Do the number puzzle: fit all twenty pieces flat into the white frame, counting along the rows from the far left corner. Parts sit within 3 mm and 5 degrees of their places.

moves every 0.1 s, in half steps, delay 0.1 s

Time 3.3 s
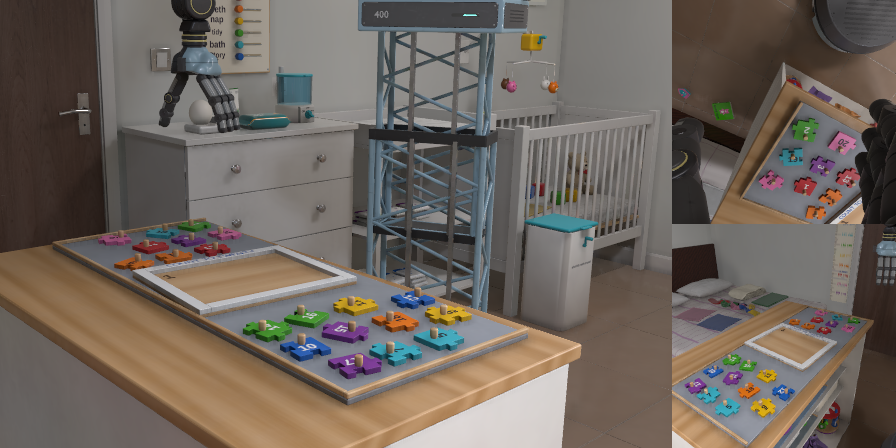C514 R416559755500600500591500460152t500408676i530590678m500590678r470590678e453381775

hold
Ri500503499r500503499
Ri500513494r500513494
Ri500520490r500520490
Ri500528483r500528483
Ri500521485r500521485
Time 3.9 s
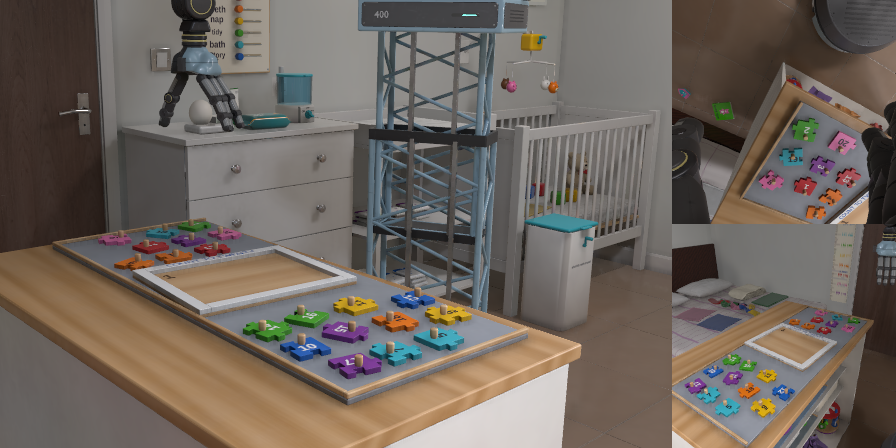C514 R416559755500600500591500460152t500408676i530606671m500590678r470606671e453381775

Ri500511491r500511491
Ri500505496r500505496
hold
hold
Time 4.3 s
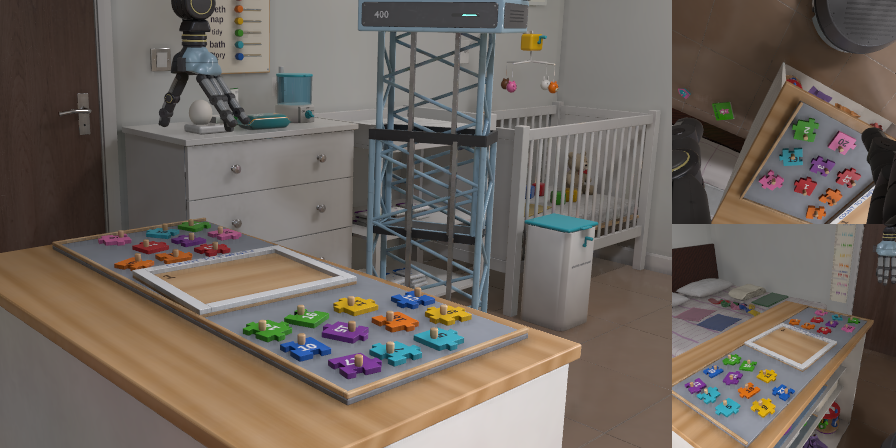C514 R416559755500600500591500459152t500407676i530619662m500590678r470619662e453381775

Ri500505496r500505496 B504500502
Ri500504496r500504496 B516500505
B532500510
Ri500501499r500501499 B545501515
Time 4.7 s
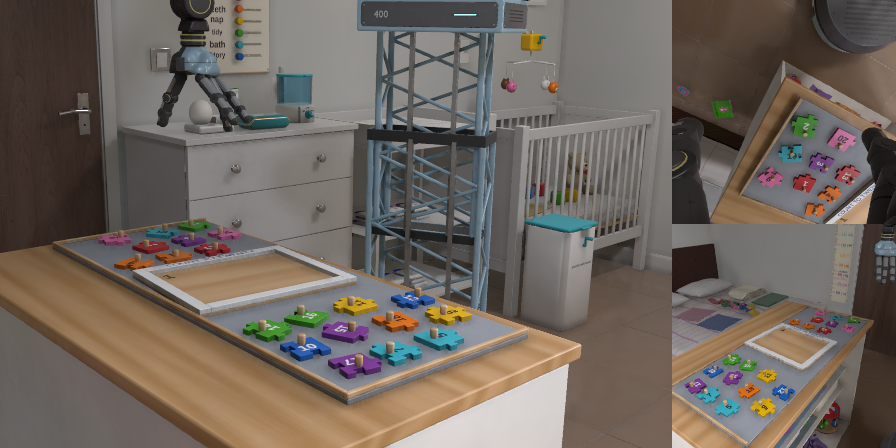C514 R415558751500600500592500460152t500407676i530624658m500590678r470624658e452381772

B554501519
B559501520
B558501519
B552501518
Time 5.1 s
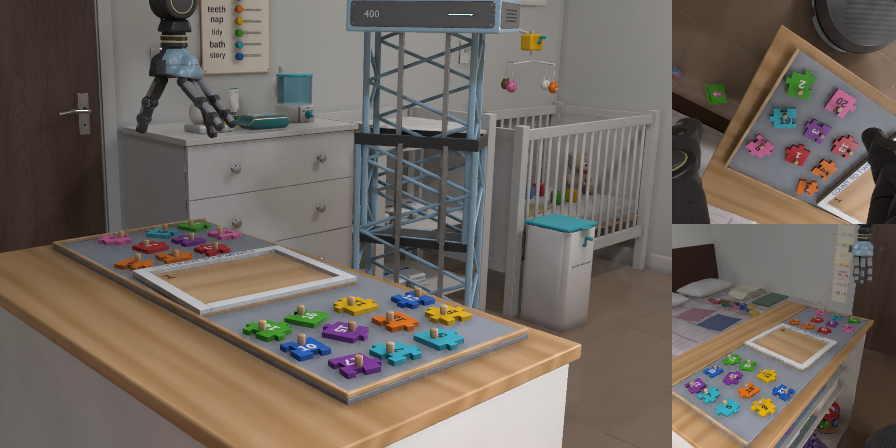C514 R409559721500600500594500465152t500407676i530625657m500590678r470625657e445381747

B542501513
B528500509
B513500503
hold
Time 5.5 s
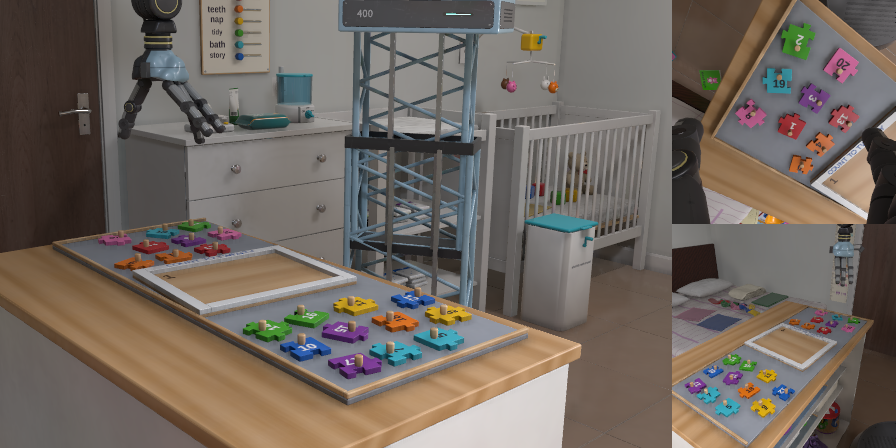C514 R406559701500600501595500469152t500407676i530624657m500590678r470624657e440381725

hold
hold
hold
hold
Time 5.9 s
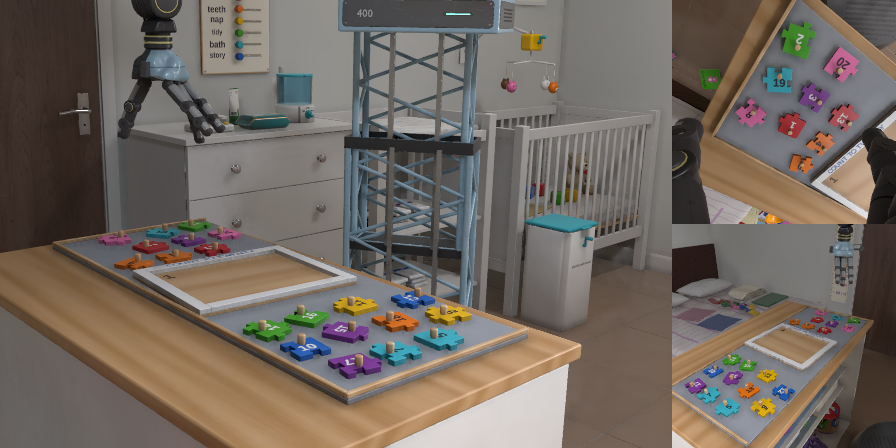C514 R406559701500600500595500469152t500407676i530624657m500590678r470624657e440381725

hold
hold
R500508500e500508500
R500524500e500524500
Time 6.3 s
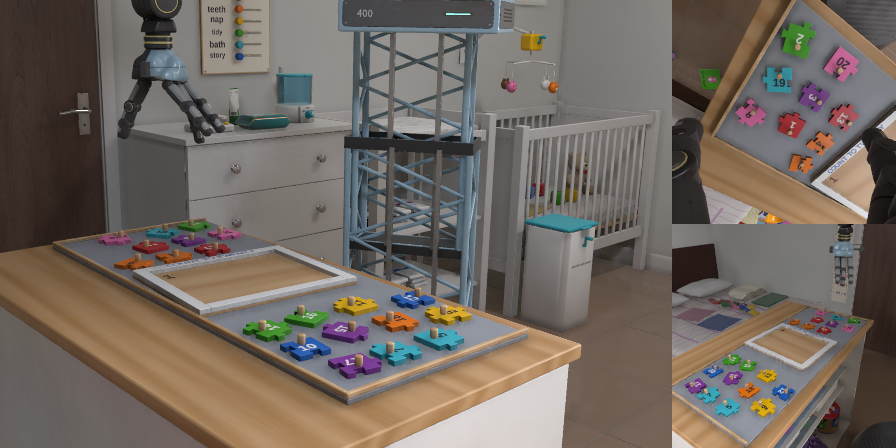C514 R406559701500600500595500469152t500407676i530624657m500590678r470624657e440381725

R502540499e500540500
R502550499e499548498
R500554500e495552496
R500550500e495550496
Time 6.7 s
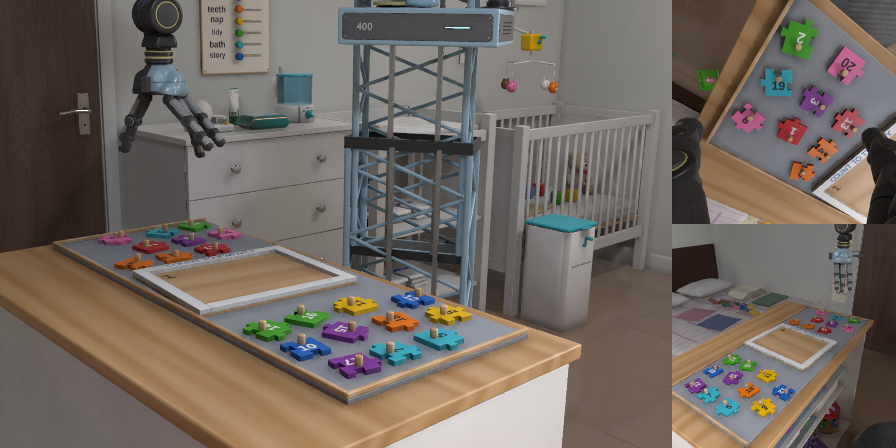C514 R406568702500600500595500469152t500407676i530624657m500590678r470624657e440389724

R500544500e499544498
R500540500e503540501
R500542500e501544502
R500542500e500544500
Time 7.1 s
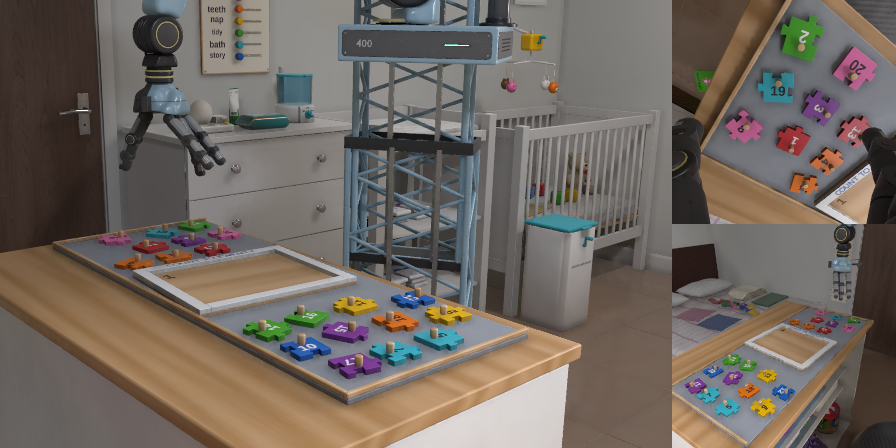C514 R406578702500600500595500469152t500407676i530624657m500590678r470624657e439398724

R500536500e504538503
R502520499e507524505
R502506499
hold
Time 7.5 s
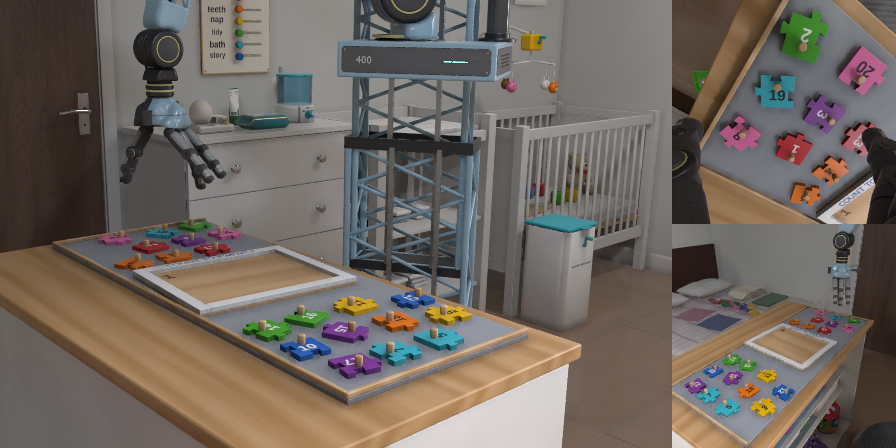C514 R406584701500600500595500469152t500407676i530624657m500590678r470624657e440406725

hold
hold
hold
R501500497500504500500t500503500m500497500
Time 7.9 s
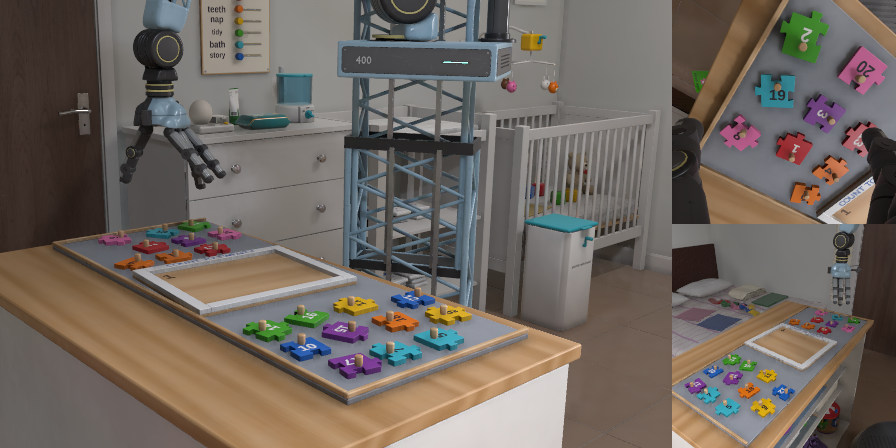C514 R406584701500600500595500469152t500407676i530624657m500590678r470624657e440406725

R500502496500510500500t500507500m500493500
R499504489500520500500t500510500m500491500
R497506483500530500500t500510500m500490500
R497508479500538500500t500510499m500490499
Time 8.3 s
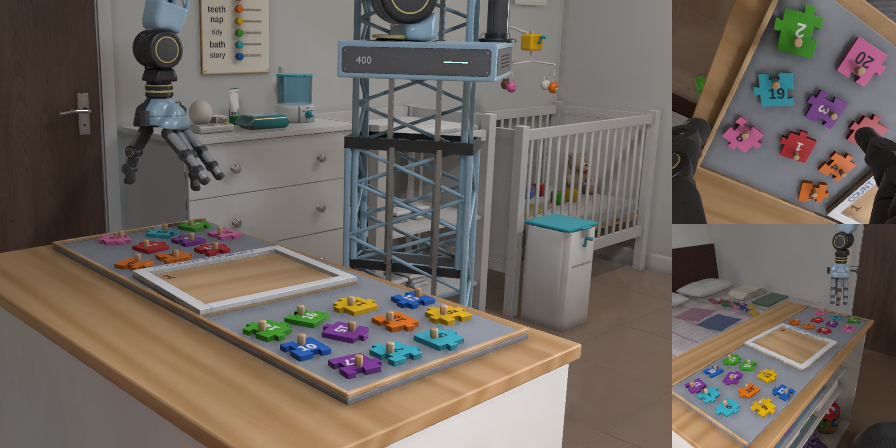C514 R406584700500600500591500459142t500416676i530624657m500581679r470624657e440406723

R497510479500542500500t500508499m500490499
R498512476500544500500t500507500m500490500
R498512476500544500500t500506500m500490500
R498514476500544500500t500507500m500489500
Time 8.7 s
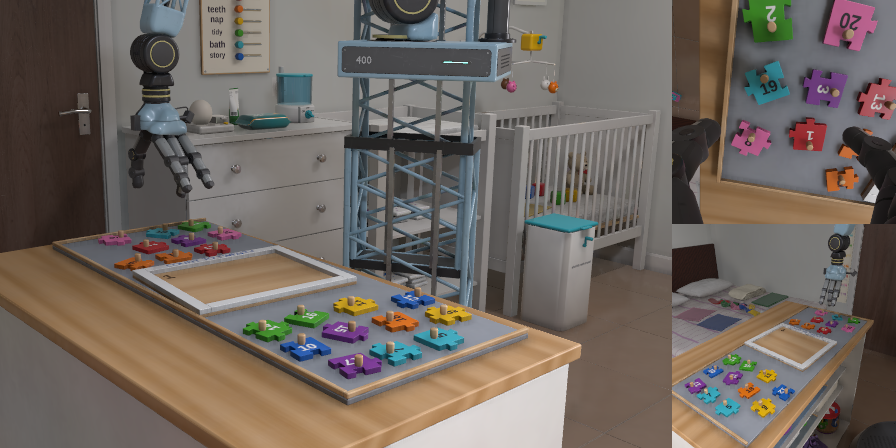C514 R405586695501600500574500433120t500426676i530624657m500569678r470624657e440408716

R498514476500544500500t500507500m500489500
R496516477500544500500t500508499m500489500
R498516476500544500500t500508499m500488500
R496518477500544500500t500509500m500488500
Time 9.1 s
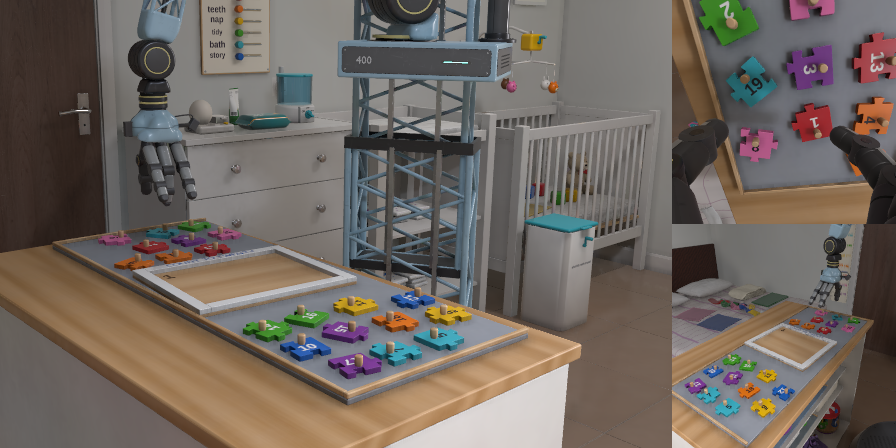C514 R404590690501600500548500412098t500434676i530624657m500555678r470624657e440411709

R496518477501544502500t500509500m500488500
R498518476500544500500t500509500m500489500
R498518476500542500500t500509500m500489500
R496516477500542500500t500509500m500488500
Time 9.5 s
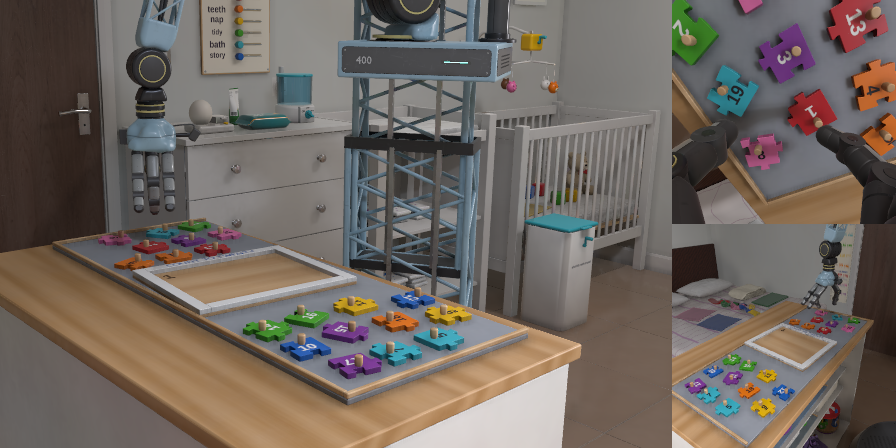C514 R404594685501600500517500401074t500443676i530624657m500541678r470624657e440415701

R496516477500544500500t500510500m500488500
R498518476500544500500t500511500m500488500
R498518476500544500500t500512500m500490500
R498516476501544502500t500512500m500495500e511518457
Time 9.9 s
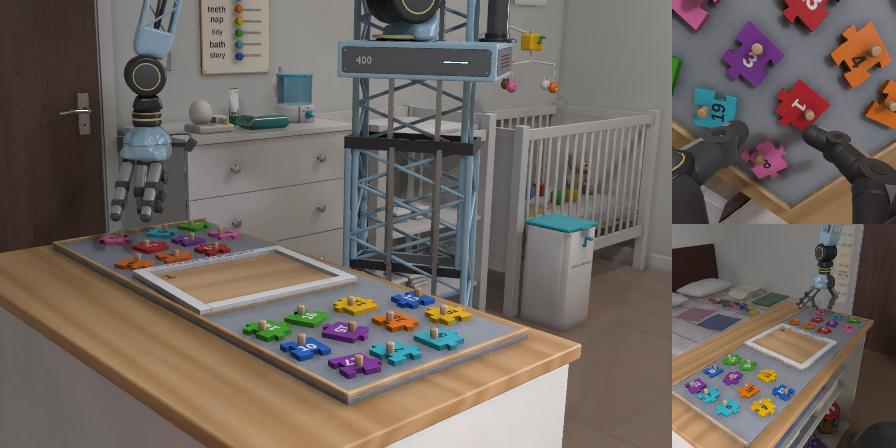C514 R403597680501600500485500401049t500455676i530624657m500527678r470624657e441419694

R498514476500544500500t500512500m500496500e512516456
R498514476500544500500t500512500m500498500e511516462
R496512477500542500500t500512500e507516468
R498512480500538500500t500503499m500494498e508514470
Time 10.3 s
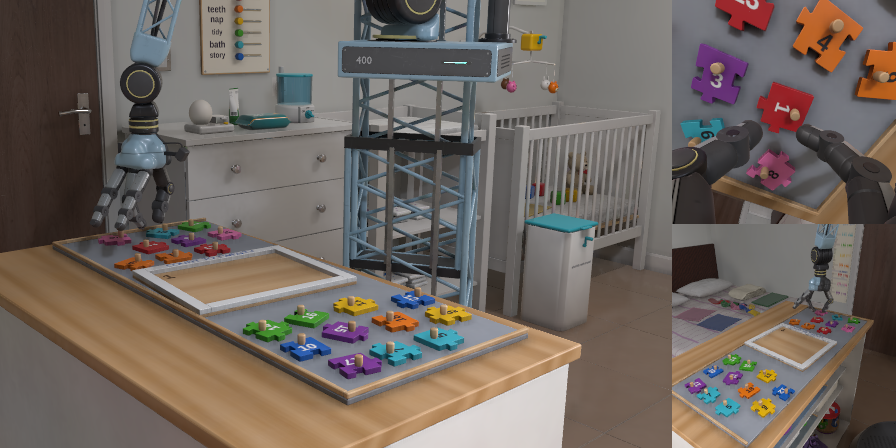C514 R402600675501600500453501412030t500468676i530624657m500522678r470624657e443423685

R499510482498532501500t500510496i500495504m500482493r500495504
R499508487501524502500t500502500i500500499m500501500r500500499
R498506492501514502500t500502500i500501499m500501501r500501499
R500504496500506500500t500507499i500497502m500495499r500497502
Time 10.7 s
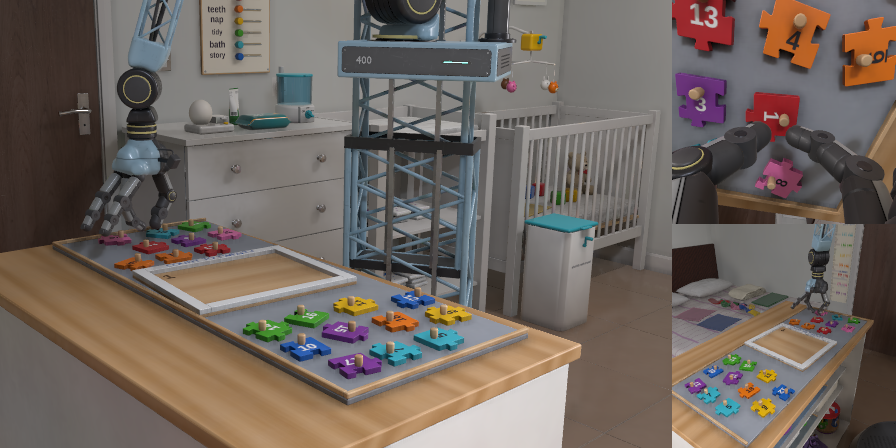C514 R402602672500600501435501424016t500475674i530622659m500514676r470622659e445425680

R500502500t500500501i500502499m500505502r500502499
Rt500500501
hold
hold
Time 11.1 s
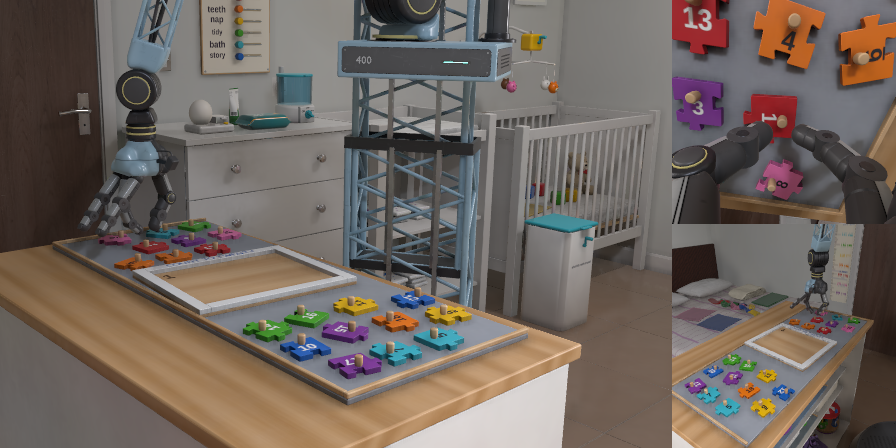C514 R402603672500600500434500425019t500476675i530625657m500519678r470625657e445426679

hold
R499512503m500501500
R498524505
R498530505
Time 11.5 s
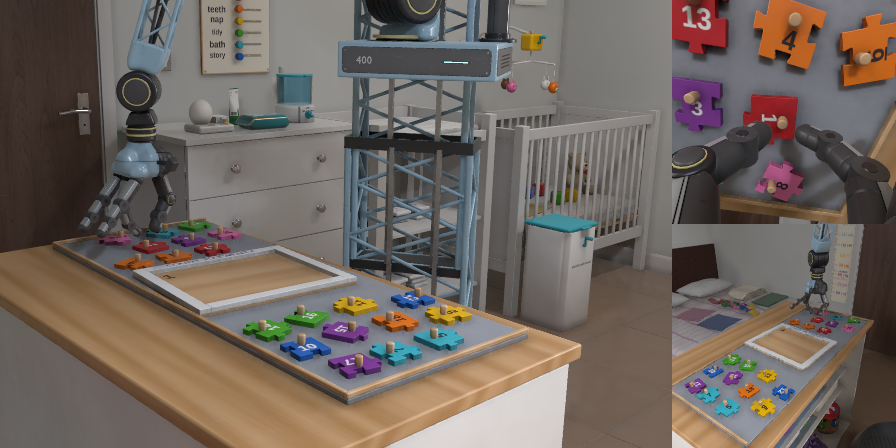C514 R402604672500600500434501425022t500476676i530625657m500521678r470625657e444427679

R497526502t500501500m500498500
R498520501t500504500m500495500
R500512500m500495500
R500506500t500504500m500495500
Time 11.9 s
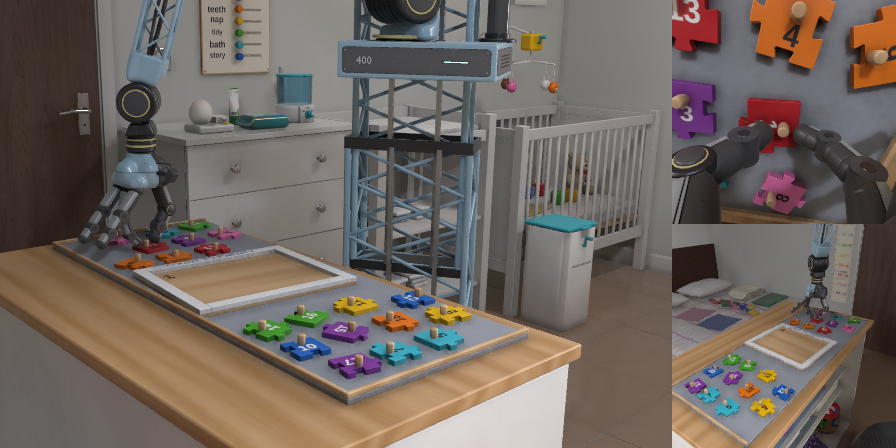C514 R401610673501600500435501424017t500478676i530625657m500519678r470625657e442431679

Rt500504500m500495500
Rt500504500m500499500
Rt500504500
Rt500501500m500496499
R501502502t500503499i500497502m500491497r500497502
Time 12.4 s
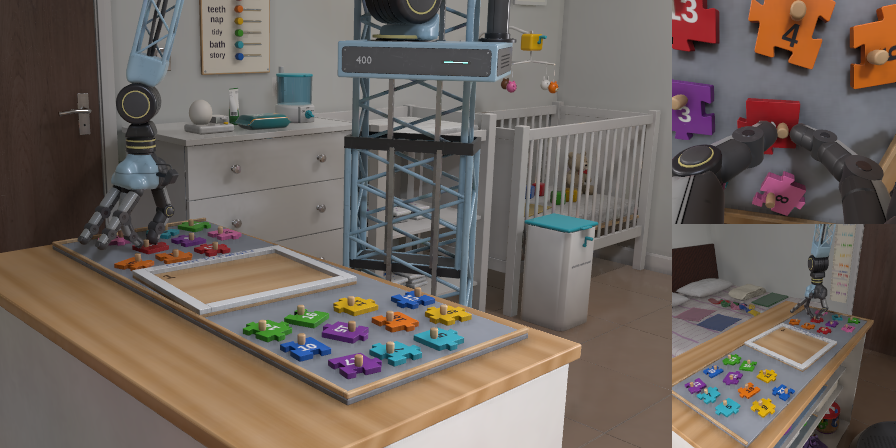C514 R401610672500600500434500424011t500482676i530625657m500517679r470625657e441432679

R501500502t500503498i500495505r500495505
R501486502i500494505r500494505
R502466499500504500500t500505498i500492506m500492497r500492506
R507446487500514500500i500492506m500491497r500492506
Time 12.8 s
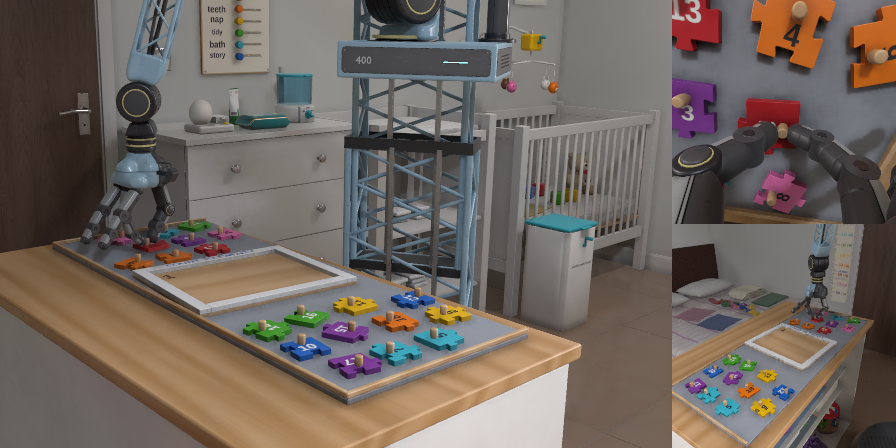C514 R401608673500600500434500425007t500482675i530620661m500513678r470620661e442431680

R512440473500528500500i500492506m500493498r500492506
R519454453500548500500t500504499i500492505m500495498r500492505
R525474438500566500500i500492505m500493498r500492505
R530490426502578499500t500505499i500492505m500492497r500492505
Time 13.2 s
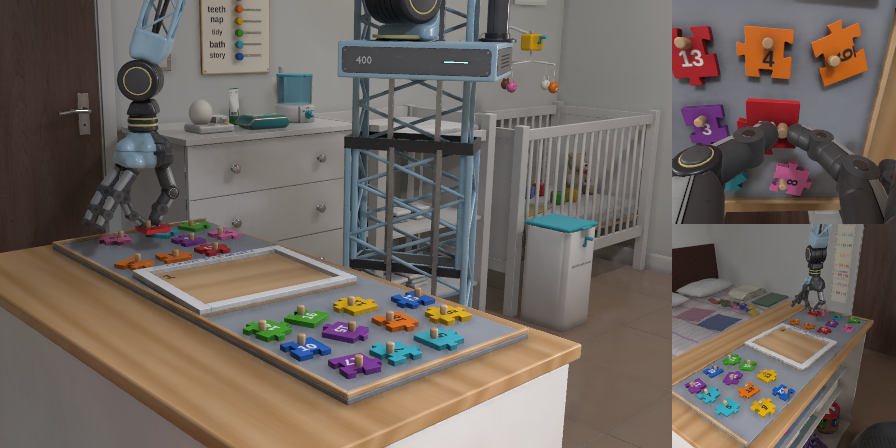C514 R404597666500600500417500445007t500482675i530609669m500513678r470609669e450423675

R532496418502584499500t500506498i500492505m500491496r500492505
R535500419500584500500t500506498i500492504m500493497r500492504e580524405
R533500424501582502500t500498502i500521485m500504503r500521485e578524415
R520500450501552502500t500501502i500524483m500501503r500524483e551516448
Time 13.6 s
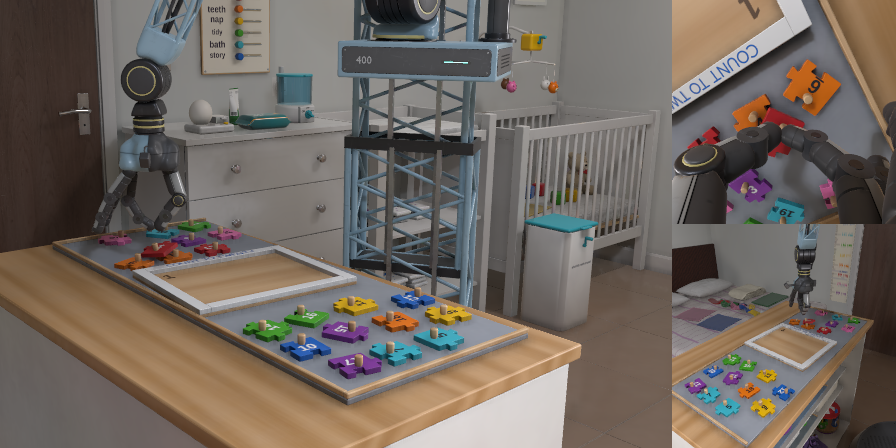C514 R411597649500600500400500502000t500486674i530600674m500506675r470600674e465425656

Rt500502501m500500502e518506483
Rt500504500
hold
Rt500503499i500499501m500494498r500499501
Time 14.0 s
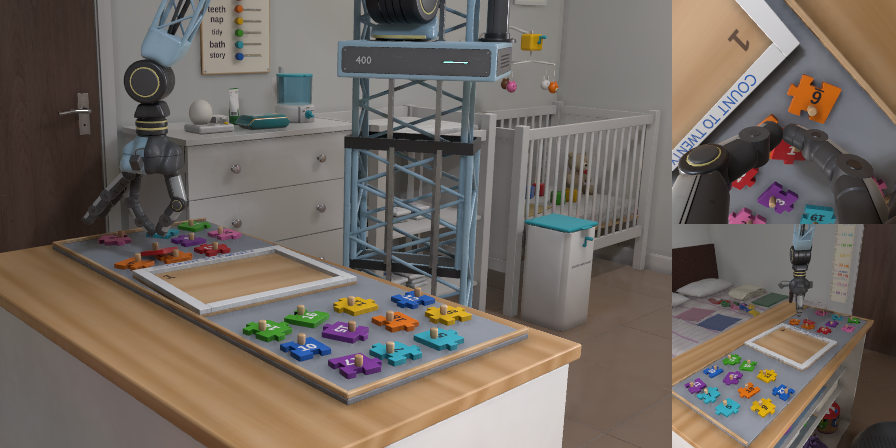C514 R412597645500600501402500518000t500487676i530624657m500508678r470624657e472427650

Rt500505498i500495505m500490496r500495505
R497500504500494500500t500503498i500496504m500494497r500496504
R498500508497482499500t500496499i500499501m500504499r500499501
R496502514494462497500t500490500i500503497m500513500r500503497
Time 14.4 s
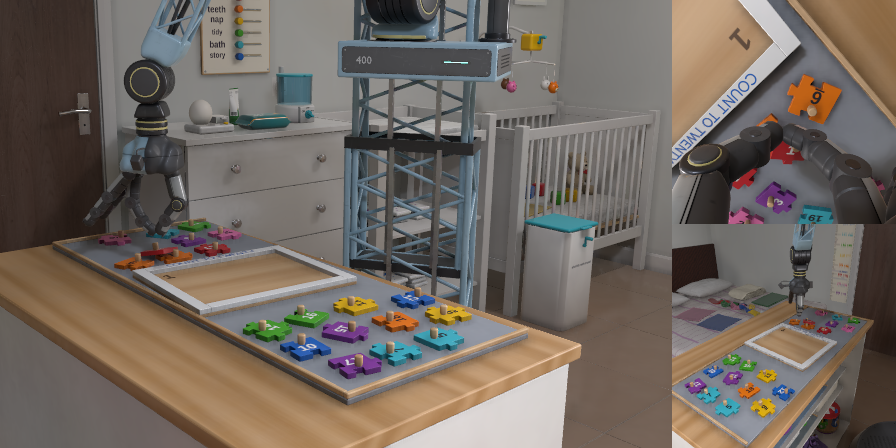C514 R412597645500600501401500514000t500487676i530621660m500507678r470621660e471427650

R495504524493442495500t500489500m500514500
R492506530491428496500i500504496m500511501r500504496
R492504530487420498500
R490502531486420499500
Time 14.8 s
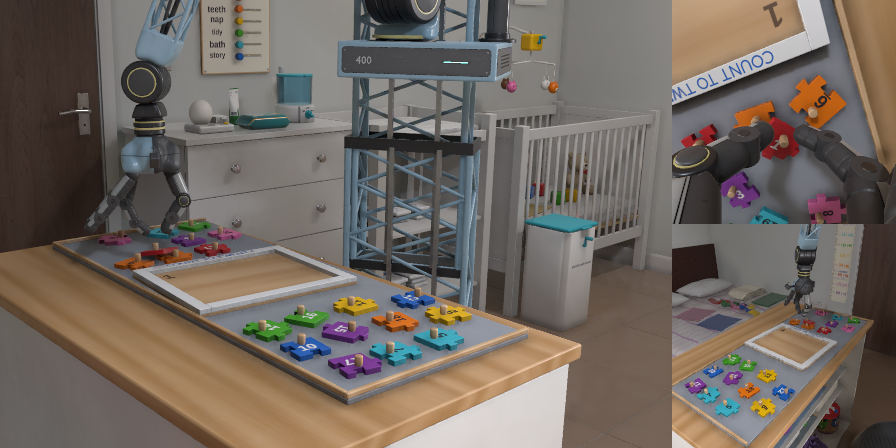C514 R411598650503600496404502471020t500477676i530621660m500520678r470621660e460424662

R491504533484420500500r500503497
R493506532484420500500
R492506530485422502500
R491506528485428502500r500503497
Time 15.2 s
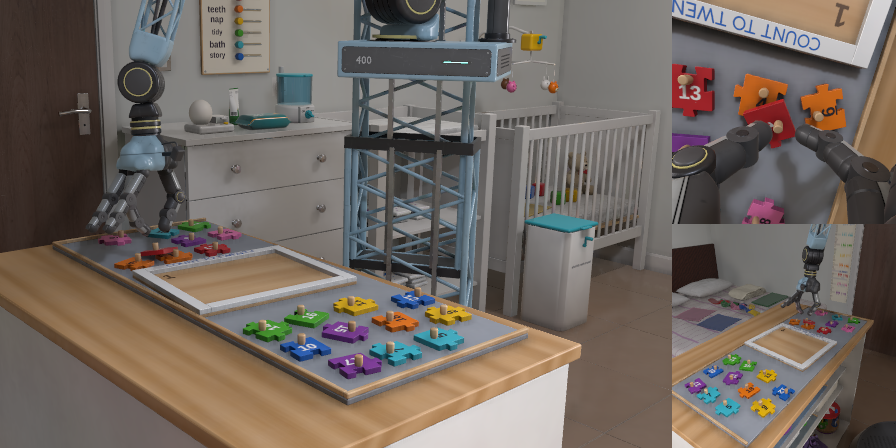C514 R410599656508599488437496422022t500476676i530621660m500521678r470620661e445423682

R494506522488446502500
R496506514492468502500r500503497
R500504504496484500500r500503497
Rr500506495
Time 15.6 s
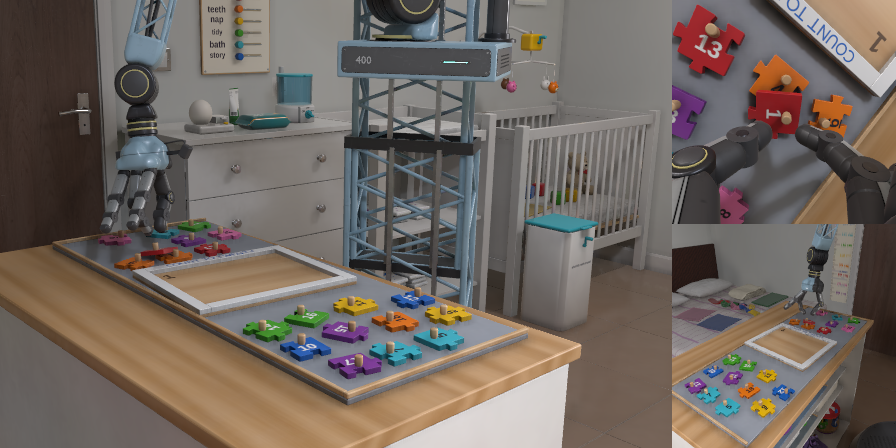C514 R408600660511598484468489406022t500476676i530621660m500521678r470618663e436424697

Rr500507494
Rr500507493
R500500500r500503497
Rr500502498
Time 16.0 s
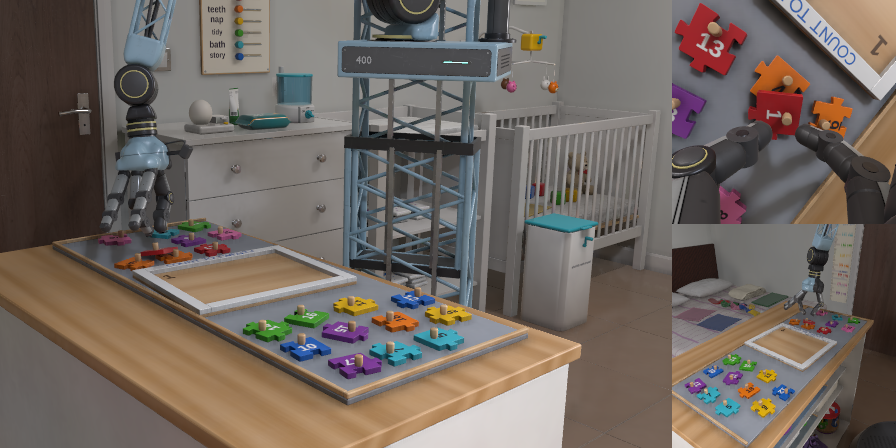C514 R409600660512598484469488406022t500476676i530621660m500521678r470623659e435425698

Rr500503497
R502504499499500503500r500504496
R503508498497500504500
R504514495498502505500
R504520495498502505500r500505496
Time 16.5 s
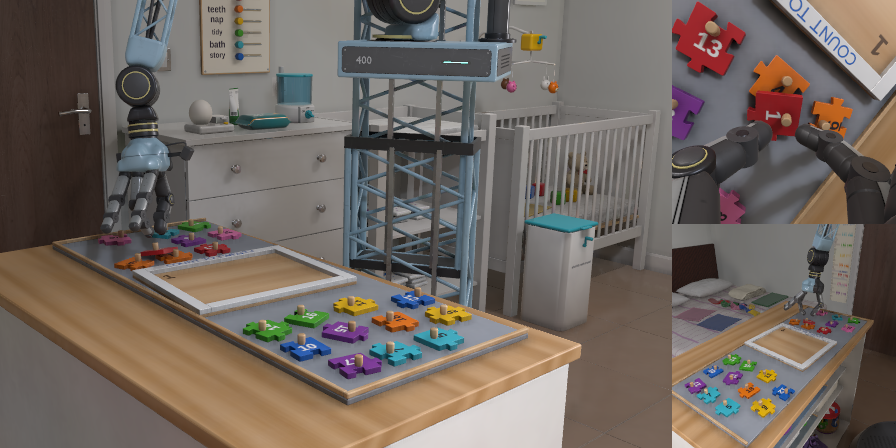C514 R409601660511598483469487406022t500476676i530621660m500521678r470622660e435425698

R505524493
R505524493t500501500i500504496m500498500r500502498
R503518494t500504500m500495500
R502512495m500495500
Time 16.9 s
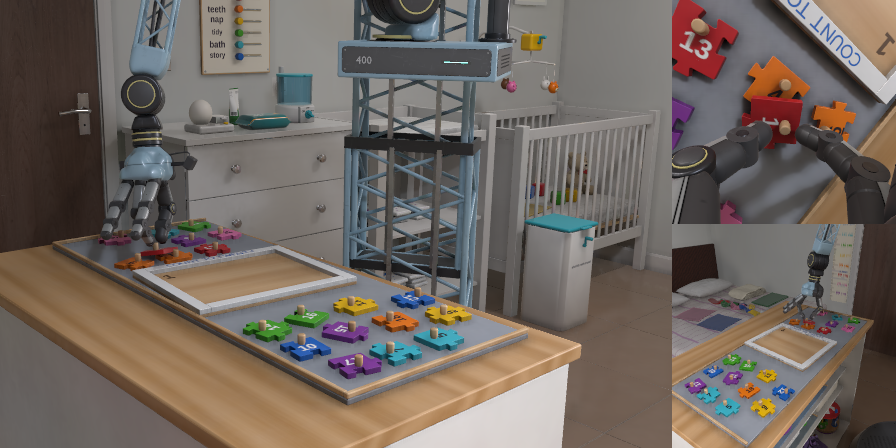C514 R409606658508598482468486406022t500476676i530621660m500521678r470625656e433429698

Rt500504501i500504496m500495500
Rt500504501m500495500
Rt500504500m500495500
Rt500506500m500498500
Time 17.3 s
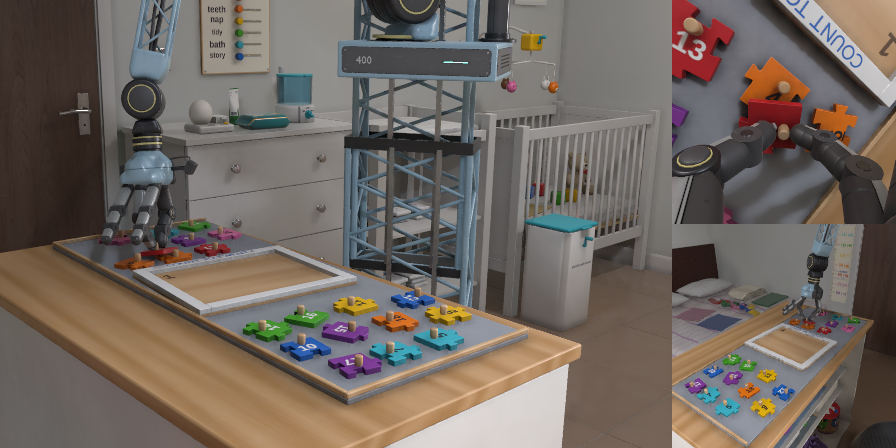C514 R410607658508598482468486406012t500480676i530620661m500515678r470625657e433430697

Rt500506500m500500499
Rt500502499m500496498
Rt500503498i500503497m500490496r500497503
R502490499t500505497i500499501m500485495r500493506
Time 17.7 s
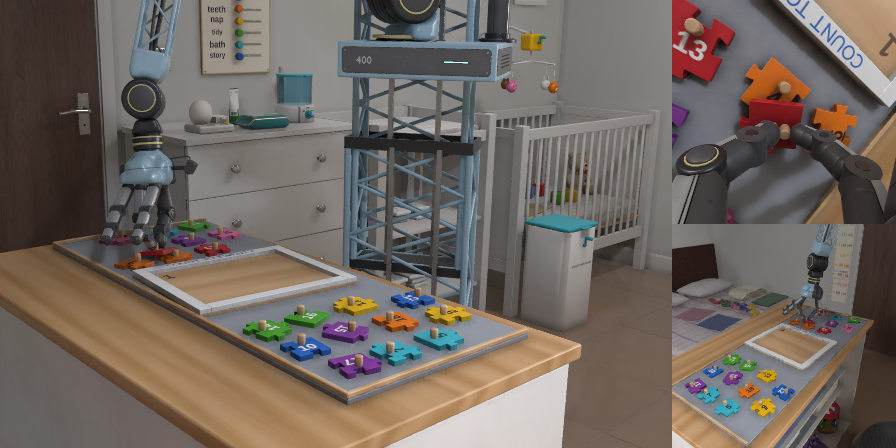C514 R410607658508598482468486406008t500484676i530620661m500516679r470625657e433430697

R502474499500502500500t500507497i500495504m500486495r500493506
R503458494502512499500i500493505r500492506e526464485
R506452485503526498500t500507497i500493505m500490496r500492506e539458467
R508462473508546493500t500506498i500493505m500491497r500492506
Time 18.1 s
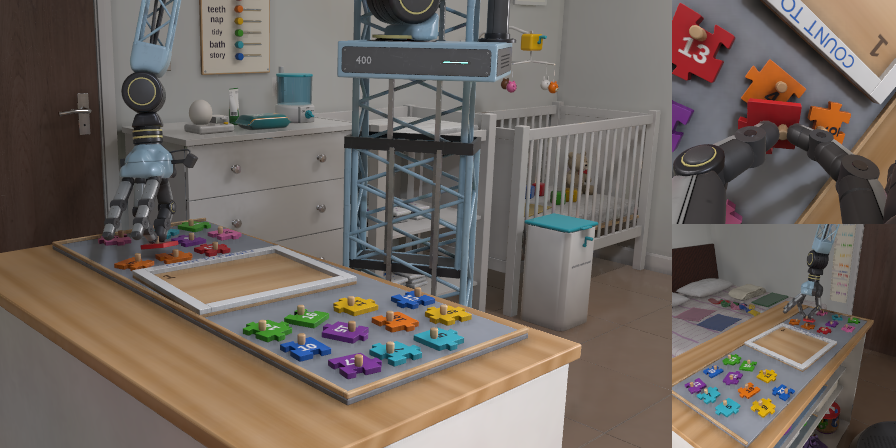C514 R410602657508598482465486407006t500483676i530615666m500513678r470617663e436426696

R513476463511564491500t500506497i500492505m500490496r500492505
R515490457511576491500t500507497m500489495r500492505
R516496454512580493500m500488495r500493504
R514500455512580493500i500496502r500492504
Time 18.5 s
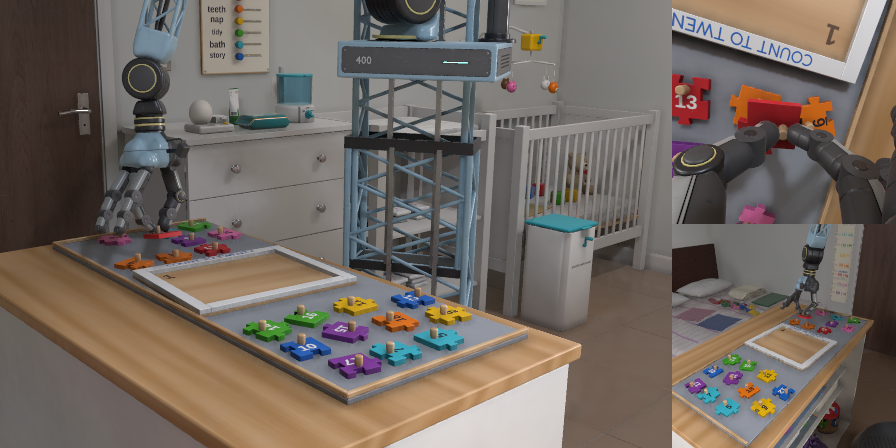C514 R412597650506599486429494430006t500483676i530605672m500513678r470607670e446421682

R515500453512580493500i500496502
R516500454511580496500i500496502r500494503
R517500456510582497500i500496502r500494503
R517500456510580497500
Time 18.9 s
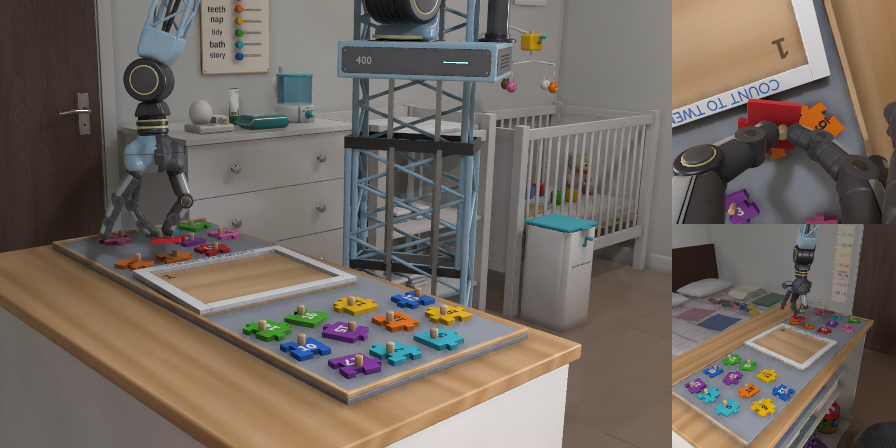C514 R415597641504600491402503482006t500483676i530601674m500513678r470599674e461423662

R515500457509578500500i500497501e585532414
R515500457509576500500e586532420
R516504459510574501500t500508497i500497501e577540429
R513508461508574502500e571544438
